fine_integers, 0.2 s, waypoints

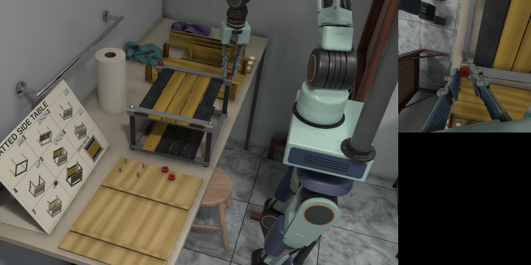R 347 -297 215, 0 0 -100, 91 42 0, 23. Camera 135 1094 1049, 17 -76 -63, -96 -27 7
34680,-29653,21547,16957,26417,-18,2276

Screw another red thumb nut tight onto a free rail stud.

34679,-29653,21247,17086,26339,13,1818
